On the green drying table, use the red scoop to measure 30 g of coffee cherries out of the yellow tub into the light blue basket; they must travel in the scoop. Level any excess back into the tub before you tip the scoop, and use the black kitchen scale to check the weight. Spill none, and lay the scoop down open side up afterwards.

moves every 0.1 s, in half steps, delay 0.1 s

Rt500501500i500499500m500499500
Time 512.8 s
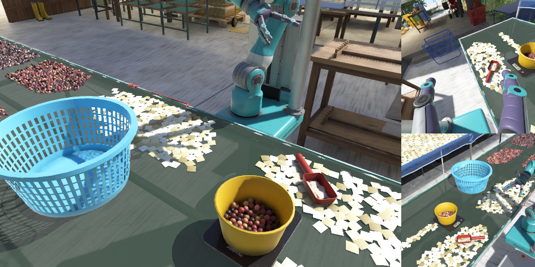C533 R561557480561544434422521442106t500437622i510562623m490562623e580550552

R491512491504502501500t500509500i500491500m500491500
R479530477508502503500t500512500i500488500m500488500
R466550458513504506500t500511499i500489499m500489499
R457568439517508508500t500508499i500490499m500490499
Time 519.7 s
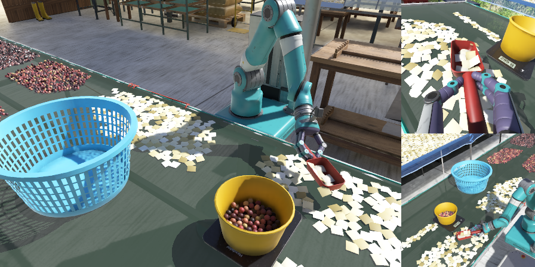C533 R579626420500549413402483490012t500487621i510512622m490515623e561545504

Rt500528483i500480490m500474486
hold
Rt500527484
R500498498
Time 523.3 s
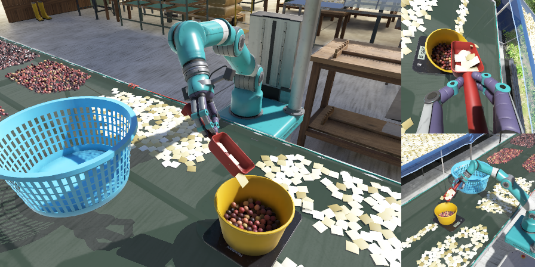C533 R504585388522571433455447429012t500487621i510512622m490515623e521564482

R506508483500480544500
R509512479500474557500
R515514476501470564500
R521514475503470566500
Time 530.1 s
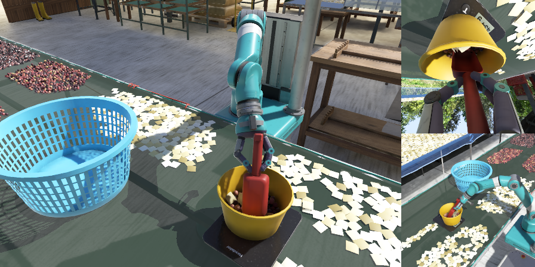C533 R531611388508576435600492503012t500486621i510511622m490514622e539553488

R502498512510500499500
R501498508
R501500504504500499500
hold
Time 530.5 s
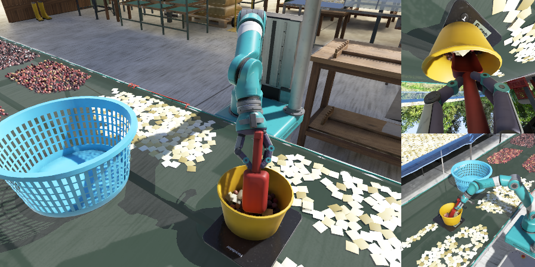C533 R531611390508578438600492502012t500486621i510510622m490514622e539553488

hold
hold
hold
hold
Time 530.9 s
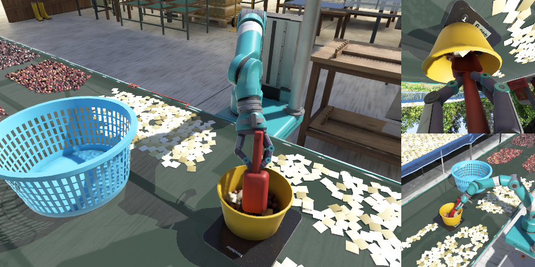C533 R531611390508578438600492502012t500486621i510510622m490514622e539553488

hold
hold
hold
hold
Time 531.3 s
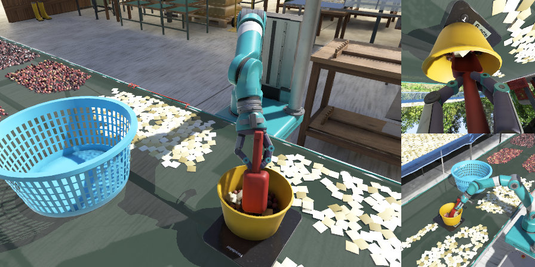C533 R531611390508578438600492502012t500486621i510510622m490514622e539553488

hold
hold
hold
Rt500520491i500490496
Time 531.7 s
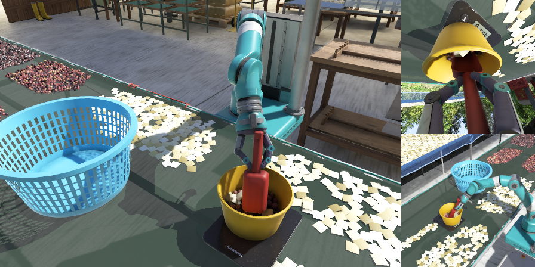C533 R531611390508578438600492502012t500486621i510510622m490514622e539553488

hold
hold
hold
hold
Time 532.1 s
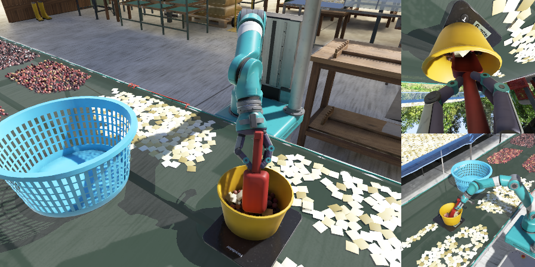C533 R531611390508578438600492502012t500486621i510510622m490514622e539553488

hold
hold
hold
hold
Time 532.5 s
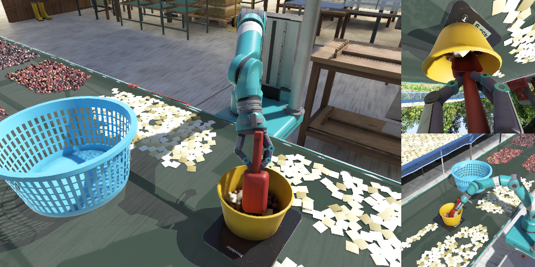C533 R531611390508578438600492502012t500486621i510510622m490514622e539553488

hold
hold
hold
hold
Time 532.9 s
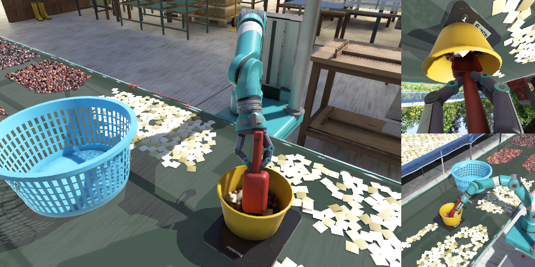C533 R531611390508578438600492502012t500486621i510510622m490514622e539553488

hold
hold
hold
hold
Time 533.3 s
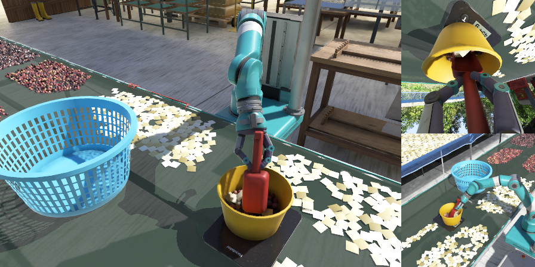C533 R531611390508578438600492502012t500486621i510510622m490514622e539553488

hold
hold
hold
hold
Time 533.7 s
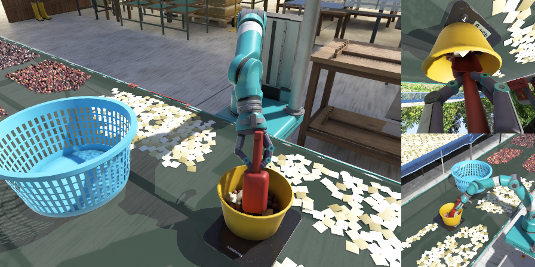C533 R531611390508578438600492502012t500486621i510510622m490514622e539553488

hold
hold
hold
hold
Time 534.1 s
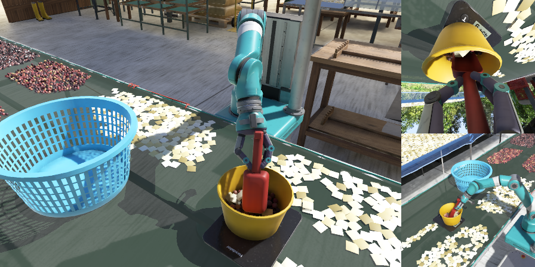C533 R531611390508578438600492502012t500486621i510510622m490514622e539553488

hold
hold
hold
hold
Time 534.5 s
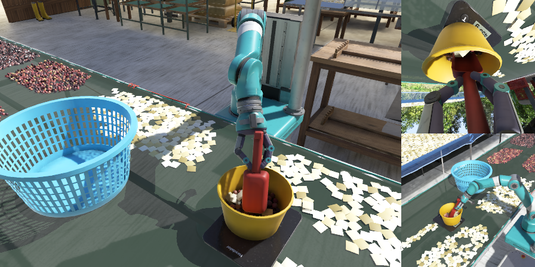C533 R531611390508578438600492502012t500486621i510510622m490514622e539553488

hold
hold
hold
hold
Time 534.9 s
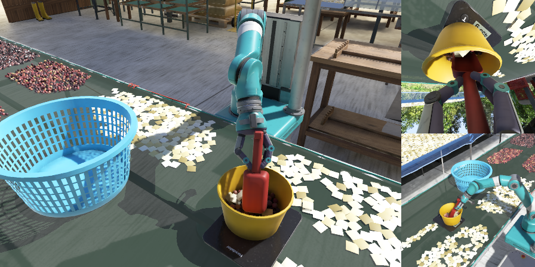C533 R531611390508578438600492502012t500486621i510510622m490514622e539553488

hold
hold
hold
hold
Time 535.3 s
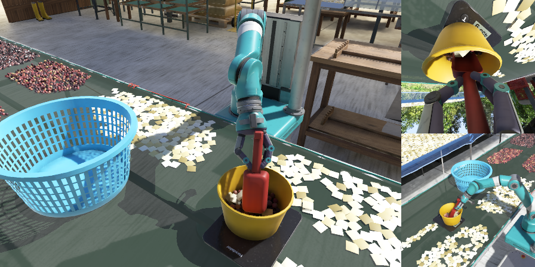C533 R531611390508578438600492502012t500486621i510510622m490514622e539553488

hold
hold
hold
Rt500521490
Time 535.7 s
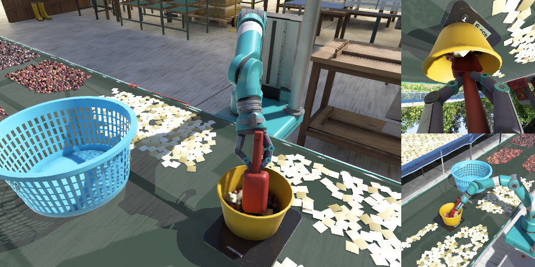C533 R531611390508578438600492502012t500486621i510510622m490514622e539553488

hold
hold
hold
hold
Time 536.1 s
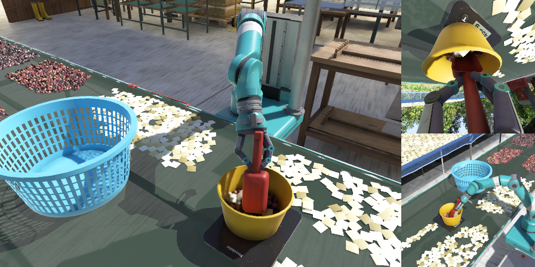C533 R531611390508578438600492502012t500486621i510510622m490514622e539553488

hold
hold
hold
hold
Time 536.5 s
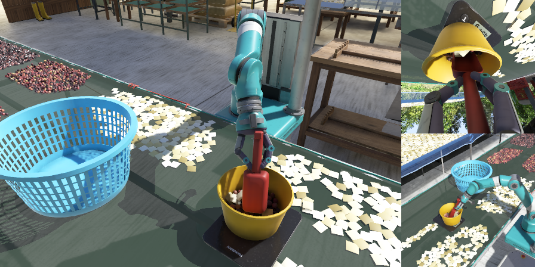C533 R531611390508578438600492502012t500486621i510510622m490514622e539553488

hold
hold
hold
hold
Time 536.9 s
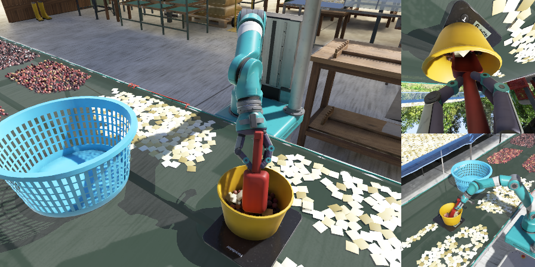C533 R531611390508578438600492502012t500486621i510510622m490514622e539553488

hold
hold
hold
hold
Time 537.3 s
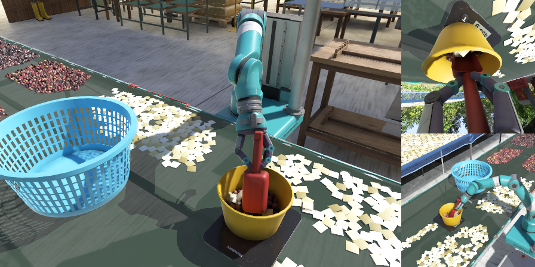C533 R531611390508578438600492502012t500486621i510510622m490514622e539553488

hold
hold
hold
hold
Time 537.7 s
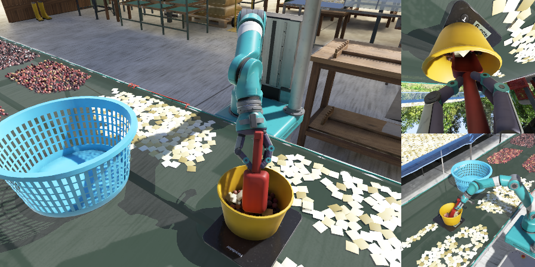C533 R531611390508578438600492502012t500486621i510510622m490514622e539553488

hold
hold
hold
hold
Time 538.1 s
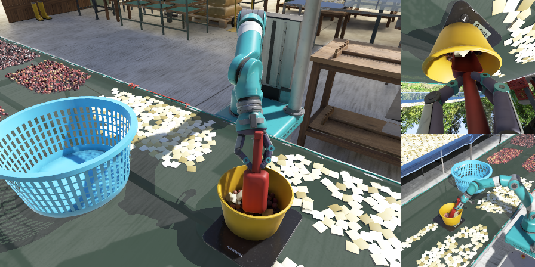C533 R531611390508578438600492502012t500486621i510510622m490514622e539553488

hold
hold
hold
hold
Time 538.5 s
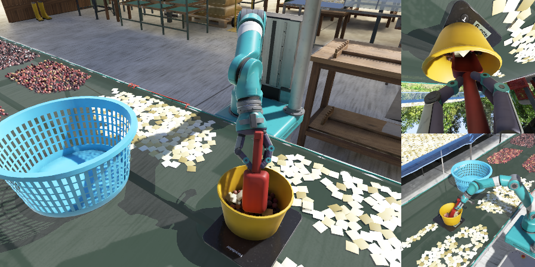C533 R531611390508578438600492502012t500486621i510510622m490514622e539553488

hold
hold
R500500500506496499500
R502498500510494501500
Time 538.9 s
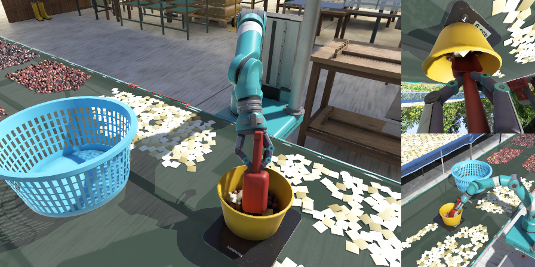C533 R531611390509579439600492503012t500486621i510510622m490514622e539553487

R502498500517494504500
R503498504519494504500t500522488m500478490
R501500506518496502500t500525486i500487495m500476488
R501498506518498498500t500526484i500486494m500475487
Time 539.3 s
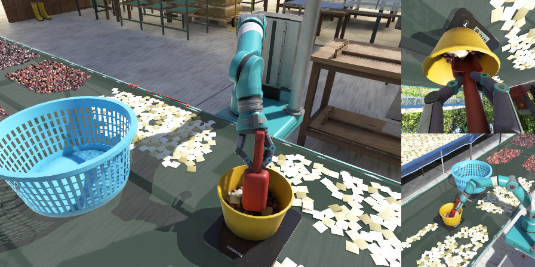C533 R531611390509585448600493506011t500486621i510510622m490515622e538556484

R503496506520502495500t500528483i500485493m500473486
R505494505521508493500
R506490499525522489500
R505484493528536484500
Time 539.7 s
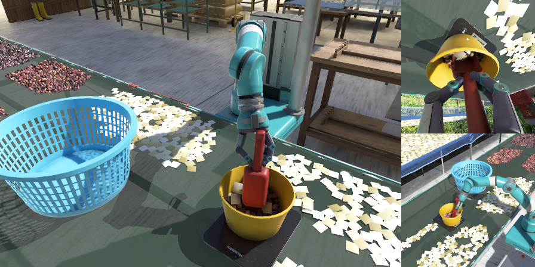C533 R532609390510591459599488498011t500487621i510509622m490515622e538561478

R503482492523550477500
R501482496512562472500
R500486498508566469500
R499492496506566467500
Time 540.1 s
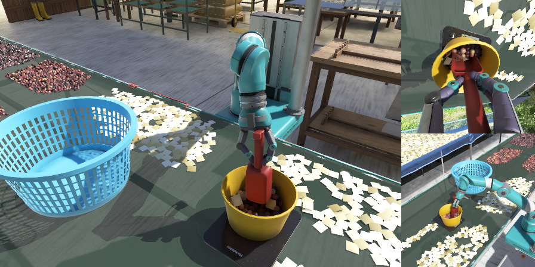C533 R532606389512593464586473458011t500487621i510509622m490515622e537569472

R497500494506566467500t500525485i500488494m500474486
R493500495507566465500t500520490i500493497m500479490
R487500496507562461500
R483504492508558456500
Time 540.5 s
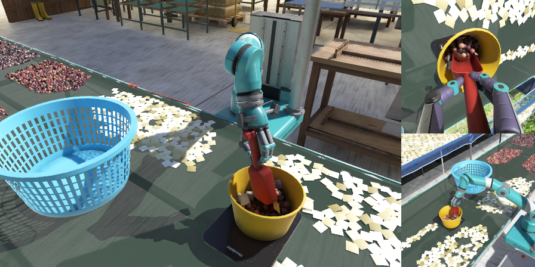C533 R531606387518591462549458424011t500487621i510510622m490515622e534570471

R481506494508556453500
R483508494507556451500
R483508492509554450500
R485508490511552450500t500522488i500490495m500476488
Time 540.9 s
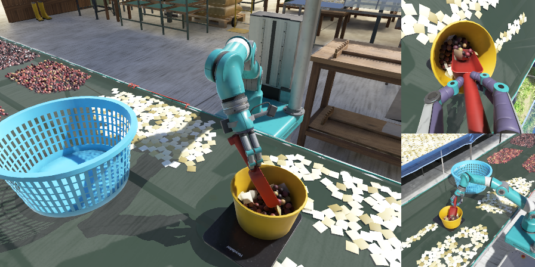C533 R528607386532584457500455411011t500487621i510510622m490515622e529572472

R484510488511550448500t500521489i500491496m500477489
R484506488509550448500t500519490i500492497m500479490
R487504494503550449500t500521489i500491496m500478489
R492506503496548452500t500519490i500492497m500479490
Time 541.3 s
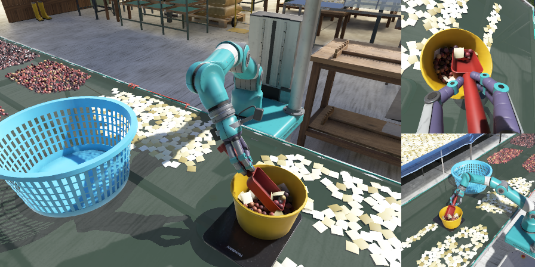C533 R525609383545573448454469417011t500487621i510510622m490515622e524571474

R498506512489542461500t500521489i500491496m500477489
R500506514488530473500t500520490i500492497m500478490
R501506508494516487500
R501502504497506496500
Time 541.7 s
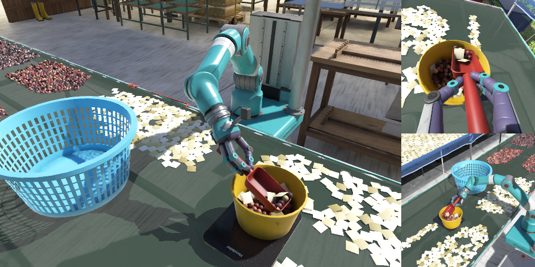C533 R525610385545560434431477432011t500487621i510510622m490515622e525562482

hold
hold
R500500500500500500500
hold
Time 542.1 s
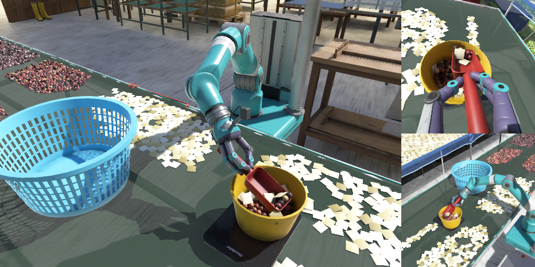C533 R525610385545559433431476432011t500487621i510510622m490515622e525561482

R495500505500506500500
R486502514498514498500
R477502521498522498500
R469500524498530498500
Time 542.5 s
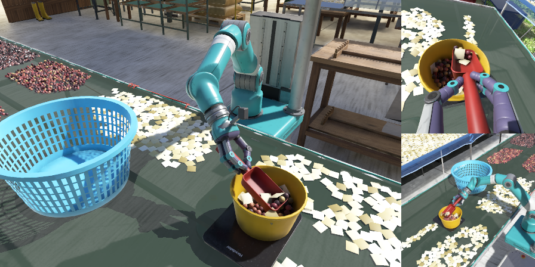C533 R522610388539558429425476439011t500487621i510510622m490515622e526558485

R465500513498530498500
R465500497498522498500
R465502483500516500500
R467502476500516500500
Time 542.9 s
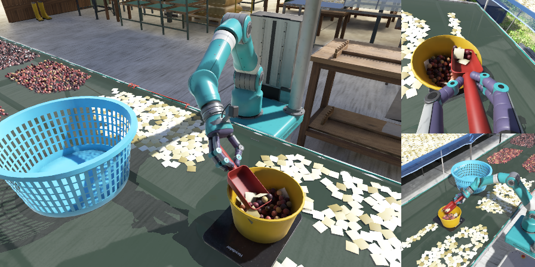C533 R515610388527557423415476452011t500487621i510510622m490515622e526556488

R473500479498514500500
R480500485498510500500
R489498495498506498500
R501494508495504497500
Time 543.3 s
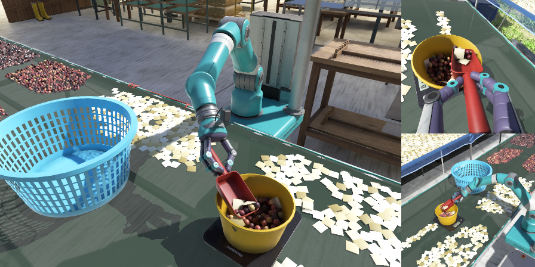C533 R510610385522556420412476459011t500487621i510510622m490515622e525558486

R513484522491502495500
R523476535487502494500
R525476535487504494500
R522482525489504495500
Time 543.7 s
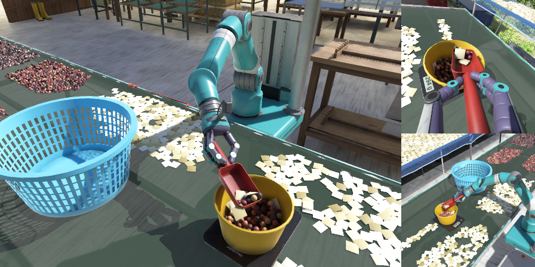C533 R514606390522549416410477463011t500487621i510510622m490515622e528552492

R514488514494504497500
hold
hold
hold
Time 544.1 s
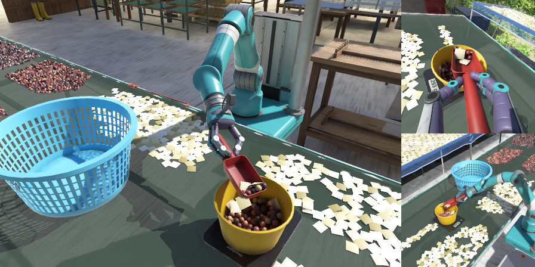C533 R516604392521546414409477466011t500487621i510510622m490515622e530551495

hold
hold
hold
hold
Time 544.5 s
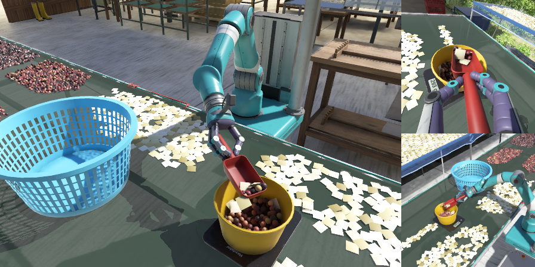C533 R516605392521547414409477465011t500487621i510510622m490515622e530551495

hold
hold
hold
hold
